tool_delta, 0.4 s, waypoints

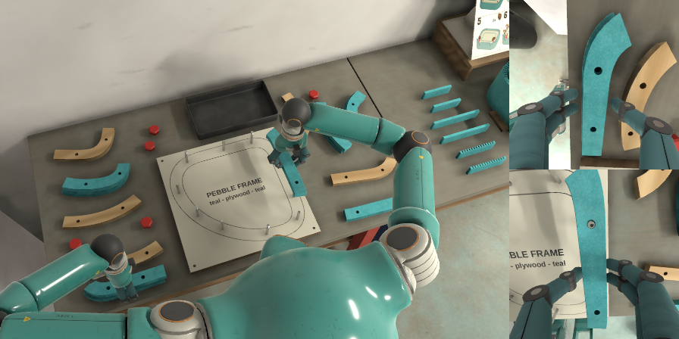R 142 1224 757, 0 100 0, 94 0 33, 29, tips 0 -23 145, 12 23 146, -12 23 146. L -281 1289 419, 0 100 1, -35 0 94, 46, tips 0 32 146, 12 -31 147, -12 -31 147. Base. Camera 1325, 3 86 51, 100 -4 0

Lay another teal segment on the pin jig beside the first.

R499501511500500500485t500512496i500490497m500490497 L500500500500500500484t500491500i500509500m500509500
